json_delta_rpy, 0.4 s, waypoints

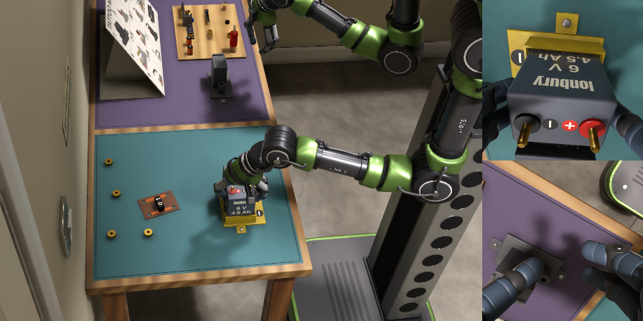R 346 -409 170, 0 0 -100, -57 82 0, 30, tips 0 -24 146, 12 23 147, -12 23 146. L 463 79 91, -1 -20 -98, 100 -1 -1, 64, tips 0 39 145, 12 -42 146, -12 -41 146. Base. Camera 677 1080 1365, -14 -65 -75, -99 14 6

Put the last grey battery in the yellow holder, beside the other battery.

{"right": {"position": {"x": -0.1, "y": 0.0, "z": 0.0}, "thumb": {"thumb_x": 0.0, "thumb_y": -0.2, "thumb_z": 0.1}, "index": {"index_x": 0.0, "index_y": 0.2, "index_z": 0.5}, "middle": {"middle_x": 0.0, "middle_y": 0.3, "middle_z": 0.4}}, "left": {"position": {"x": -0.5, "y": 0.3, "z": -1.6}, "rotation": {"roll": 0.0, "pitch": 0.1, "yaw": 0.0}, "grip": 0.55, "thumb": {"thumb_x": 0.0, "thumb_y": 3.0, "thumb_z": 0.1}, "index": {"index_x": 0.0, "index_y": -3.7, "index_z": 0.1}, "middle": {"middle_x": 0.0, "middle_y": -3.7, "middle_z": 0.1}}}
